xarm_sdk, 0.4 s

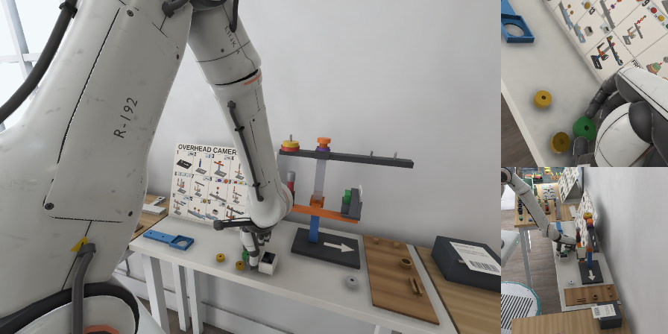R 505 160 -1, 1 0 -100, 63 78 1, 18, tips 23 38 155, 24 94 155, 9 62 101, -14 57 90, -30 56 81. Camera 74 -211 481, 72 62 -31, 65 -76 1
arm.set_servo_cartesian([505.3, 160.0, -1.0, 179.7, 0.2, 141.1])
arm.set_gripper_position(114)
arm.move_thumb(22.9, 38.5, 155.2)
arm.move_index(24.4, 94.1, 154.9)
arm.move_middle(9.0, 62.0, 100.9)
arm.move_ring(-13.8, 57.4, 89.8)
arm.move_little(-29.9, 56.2, 80.8)

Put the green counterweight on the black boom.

arm.set_servo_cartesian([505.3, 160.3, -2.6, 179.6, 0.3, 141.0])
arm.set_gripper_position(185)
arm.move_thumb(23.3, 31.4, 154.7)
arm.move_index(22.7, 101.7, 156.7)
arm.move_middle(8.9, 61.8, 105.6)
arm.move_ring(-13.9, 57.5, 93.6)
arm.move_little(-29.9, 55.6, 84.4)
